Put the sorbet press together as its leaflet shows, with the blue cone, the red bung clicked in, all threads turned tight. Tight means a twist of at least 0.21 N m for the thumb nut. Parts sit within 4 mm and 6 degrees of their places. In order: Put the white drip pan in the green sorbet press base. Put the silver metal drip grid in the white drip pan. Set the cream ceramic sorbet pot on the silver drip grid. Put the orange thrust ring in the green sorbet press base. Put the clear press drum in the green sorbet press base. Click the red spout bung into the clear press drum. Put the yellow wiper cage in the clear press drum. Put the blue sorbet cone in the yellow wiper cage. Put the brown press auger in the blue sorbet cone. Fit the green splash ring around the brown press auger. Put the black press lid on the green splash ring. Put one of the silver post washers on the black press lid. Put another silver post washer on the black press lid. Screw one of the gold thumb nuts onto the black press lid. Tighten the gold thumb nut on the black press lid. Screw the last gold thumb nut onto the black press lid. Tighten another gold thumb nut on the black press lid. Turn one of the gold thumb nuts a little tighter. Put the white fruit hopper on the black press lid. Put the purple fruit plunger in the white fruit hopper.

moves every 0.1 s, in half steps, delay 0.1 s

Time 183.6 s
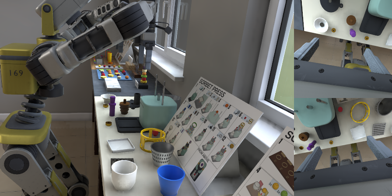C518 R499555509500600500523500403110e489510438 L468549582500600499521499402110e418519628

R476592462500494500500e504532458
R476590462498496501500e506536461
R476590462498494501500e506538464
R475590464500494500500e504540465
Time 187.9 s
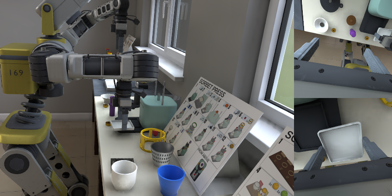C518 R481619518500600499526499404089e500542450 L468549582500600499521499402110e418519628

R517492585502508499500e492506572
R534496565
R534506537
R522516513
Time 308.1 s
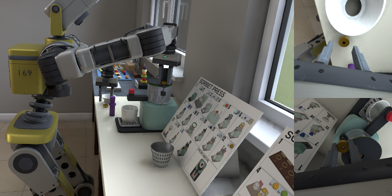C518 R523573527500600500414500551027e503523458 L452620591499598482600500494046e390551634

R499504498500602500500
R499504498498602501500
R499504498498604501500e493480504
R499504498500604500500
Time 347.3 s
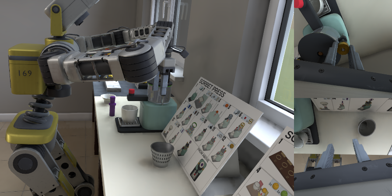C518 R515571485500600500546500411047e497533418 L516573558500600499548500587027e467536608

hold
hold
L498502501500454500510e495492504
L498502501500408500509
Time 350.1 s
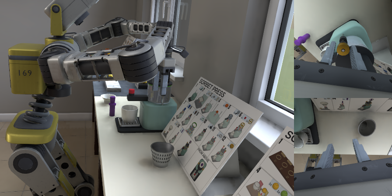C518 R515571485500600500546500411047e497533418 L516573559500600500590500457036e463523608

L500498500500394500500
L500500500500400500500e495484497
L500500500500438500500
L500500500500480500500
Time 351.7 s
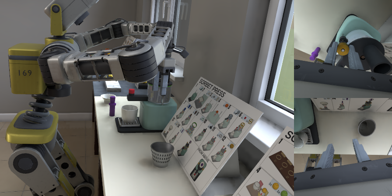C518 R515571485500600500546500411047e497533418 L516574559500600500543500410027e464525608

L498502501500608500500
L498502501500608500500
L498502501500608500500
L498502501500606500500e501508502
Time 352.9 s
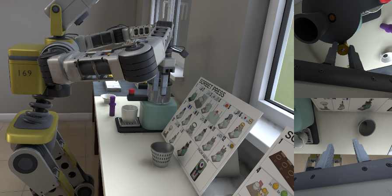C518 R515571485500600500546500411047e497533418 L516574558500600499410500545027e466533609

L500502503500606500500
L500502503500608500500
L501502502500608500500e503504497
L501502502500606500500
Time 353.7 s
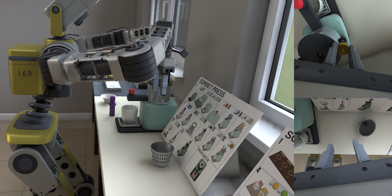C518 R515571485500600500546500411047e497533418 L516574559500600500549500587027e467536608

L500502500500502500500
hold
L500502500500494500510
L500502500500456500509e497492503
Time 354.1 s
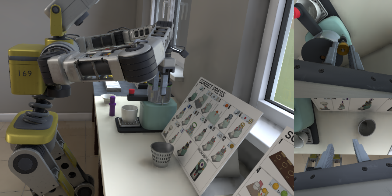C518 R515571485500600500546500411047e497533418 L516574559500600500556500583027e467536608

L500502500500414500500
L500498500500396500500
L500500500500392500500e499488498
L500500500500392500500
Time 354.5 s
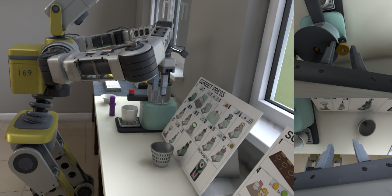C518 R515571485500600500546500411047e497533418 L516574559500600500506500600036e466535609

L500498500500392500500
L500500500500394500500
L500500500500394500500e497488500
L500500500501392502500
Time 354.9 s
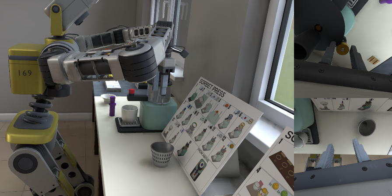C518 R515571485500600500546500411047e497533418 L516574559500600499431501572036e466534609

L500498500501392502500
L500500500500394500500
L500500500502394499500e496488501
L500500500500392500500
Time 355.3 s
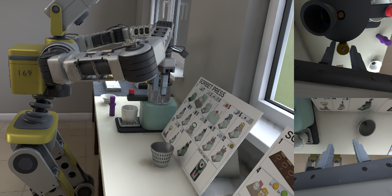C518 R515571485500600500546500411047e497533418 L516574559500600499400500498036e465532609

L500500497500392500500
L500500500500394500500e497484497
L500500500500394500500
L500500500500392500500
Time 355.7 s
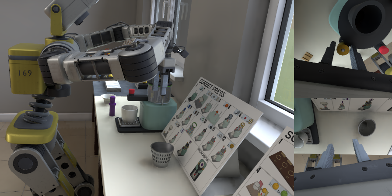C518 R515571485500600500546500411047e497533418 L516574559500600500433500425036e465529609

L500500500500392500500
L500500500500394500500e496486498
L500500500500394500500
L500500500500394500500
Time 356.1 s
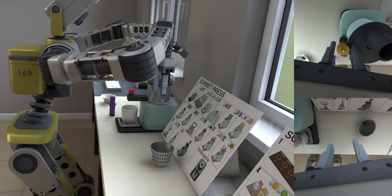C518 R515571485500600500546500411047e497533418 L516574559500600500509500400036e464527608

L500500500500392500500e496486498
L500500500500392500500
L500500500500394500500
L500500500500394500500e495482497
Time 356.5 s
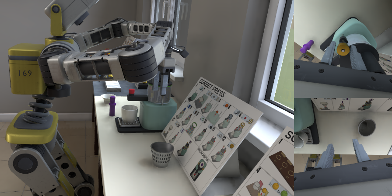C518 R515571485500600500546500411047e497533418 L516574559500600500580500439036e463524608

L500500500500392500500
L500498500500392500500
L500500500500400500500
L500500500500440500500
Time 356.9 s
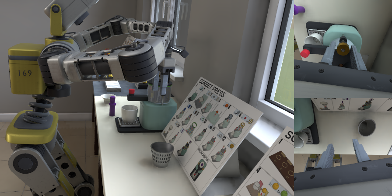C518 R515571485500600500546500411047e497533418 L516574559500600500599500517036e462521607

L500500500500480500500
hold
hold
L500500500500546500488e500500500
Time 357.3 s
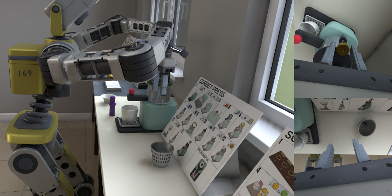C518 R515571485500600500546500411047e497533418 L516574559500600500590500543036e462520607

L500500500500592500500
L500500500500606500500
L500500500500608500495
L500500500500608500500e503512503
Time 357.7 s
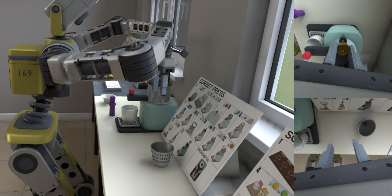C518 R515571485500600500546500411047e497533418 L516574559500600500599500490027e463522607

L500500500500608500500
L498500501498608501500
L498500501498606501500e503510503
L498500501500606500500
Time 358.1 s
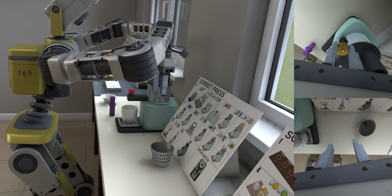C518 R515571485500600500546500411047e497533418 L516574559500600500560500420027e464525608

L498500501500608500500
L498500501500608500500e501510502
L498500501500608500500
L498500501500608500500
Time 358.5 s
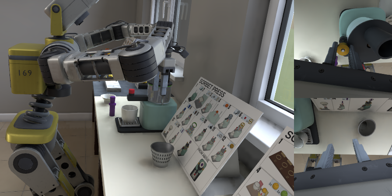C518 R515571485500600500546500411047e497533418 L516574558500600500482500402027e464528608

L498500501500606500500e503508500
L498500501500606500500
L498500501500608500500
L500500503500608500500e503508500
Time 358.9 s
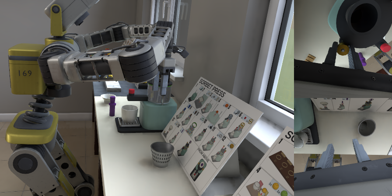C518 R515571485500600500546500411047e497533418 L516574558500600500416500446027e465530609

L500500503500608500500
L500500503500608500500
L500500503500606500500e501508502
L500500503500606500500
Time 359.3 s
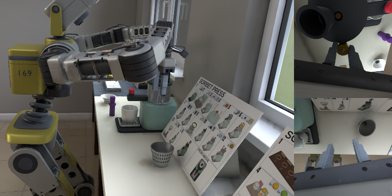C518 R515571485500600500546500411047e497533418 L516574558500600499403500526027e466533609

L500500503500608500500
L500500503500608500500e502502499
L500500503500608500500
L501500502500608500500
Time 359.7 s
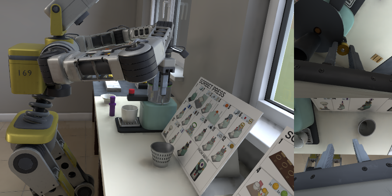C518 R515571485500600500546500411047e497533418 L516574558500600500453500589027e466534609

L501500502500606500500
L501500502500606500500e503502497
L501500502500600500500
L500500500500562500500
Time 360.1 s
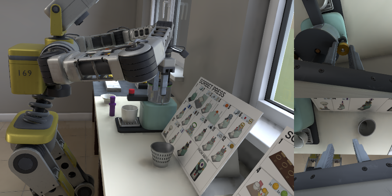C518 R515571485500600500546500411047e497533418 L516574559500600500523500597027e466536609

hold
L500500500500504500500
hold
hold
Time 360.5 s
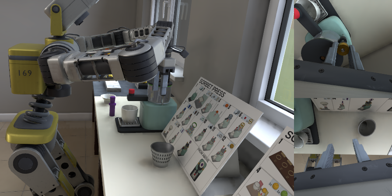C518 R515571485500600500546500411047e497533418 L516574559500600500558500582027e467536609

L500500500500454500510
L500500500500408500509
L500500500500394500500e499488498
L500500500500392500500
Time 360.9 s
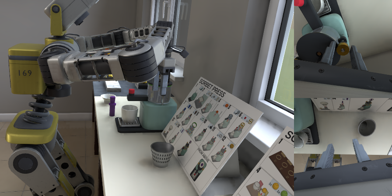C518 R515571485500600500546500411047e497533418 L516574559500600500527500596036e467536609

L500500500500392500500
L500500500500394500500e497488500
L500500500500394500500
L500500500500392500500
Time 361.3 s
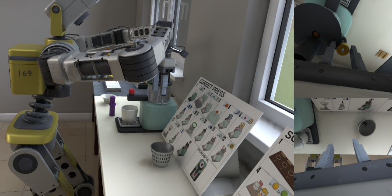C518 R515571485500600500546500411047e497533418 L516574559500600500448500585036e466534609

L500500500500392500500
L500500500501394502500e497488500
L500500500501394502500
L500500500500392500500
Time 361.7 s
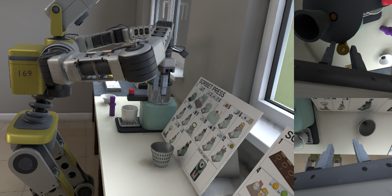C518 R515571485500600500546500411047e497533418 L516574559500600500402500520036e465532609

L500500500500392500500
L500500500500394500500e496488501
L500500500500394500500
L500500500500392500500
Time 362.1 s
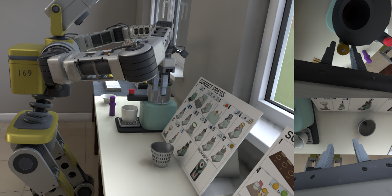C518 R515571485500600500546500411047e497533418 L516574559500600499419500442036e465530609

L500500500500392500500e496486498
L500500500500394500500
L500500500500394500500
L500500500500394500500
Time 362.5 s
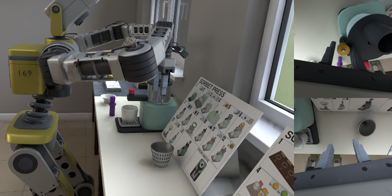C518 R515571485500600500546500411047e497533418 L516574559500600499488499401036e464528609

L500500500501394502500e497484497
L500500500501392502500
L500498500500392500500
L500500500500394500500e494488500
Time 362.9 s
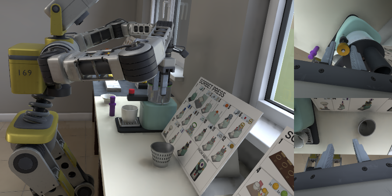C518 R515571485500600500546500411047e497533418 L516574559499600500564500423036e464525608

L500500500500394500500
L500500500502392499500
L500500500502392499500e495484497
L500500500500400500500
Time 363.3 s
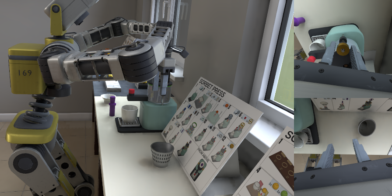C518 R515571485500600500546500411047e497533418 L516574559500600500600500495036e463522607

L500498500500438500500
hold
L500500500
hold
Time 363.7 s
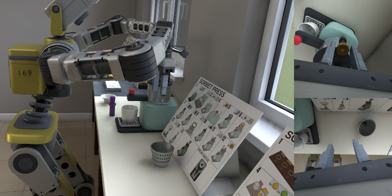C518 R515571485500600500546500411047e497533418 L516574559500600500591500542036e462520607

L500500500500508500485
L500500500500544500500e498500501
L500500500500582500500
L500500500500598500500
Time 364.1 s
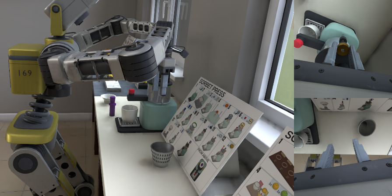C518 R515571485500600500546500411047e497533418 L516574559500600500596500528028e462520607

L500500500498602501500
L500500500498602501500e503510503
L500500500500602500490
L498500501500602500500
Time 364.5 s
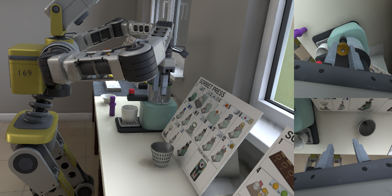C518 R515571485500600500546500411047e497533418 L516574559500600500589500454027e463524608

L498500501500602500500
L498500501500602500500e501508502
L498500501500602500500
L498500501500602500500
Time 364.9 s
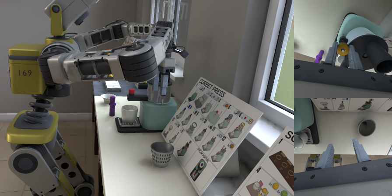C518 R515571485500600500546500411047e497533418 L516574559500600500530500405026e464526608

L498500501498602501500
L498500501498602501500e501506502
L498500501498602501500
L498500501500602500500
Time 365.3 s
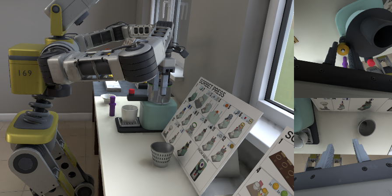C518 R515571485500600500546500411047e497533418 L516574558500600500454500411026e465529608

L498500501498602501500
L498500501498602501500e500508503
L500500503500602500500
L500500503500602500500
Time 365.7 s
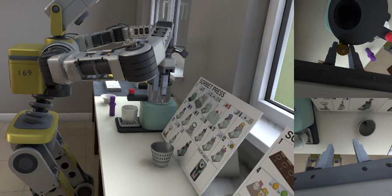C518 R515571485500600500546500411047e497533418 L516574558500600500408500460026e465531609

L500500503500602500500e503504497
L500500503500604500500
L500500503500596500500
L500500503500560500500
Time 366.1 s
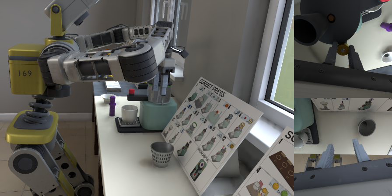C518 R515571485500600500546500411047e497533418 L516574558500600499411500546026e466533609

hold
hold
hold
hold
L500500503500546500500
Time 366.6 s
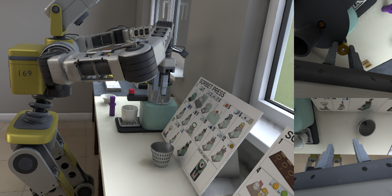C518 R515571485500600500546500411047e497533418 L516574558500600499426501567026e466534609

L500500503500584500500e502500499
L498500501500562500500
L497500500500524500490
L498500501501506502490
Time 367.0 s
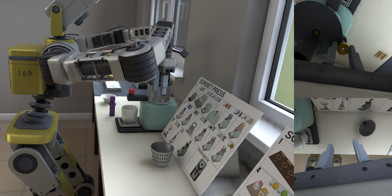C518 R515571485500600500546500411047e497533418 L516574559500600499454501589028e466534609

L498500501501504502490
hold
hold
hold
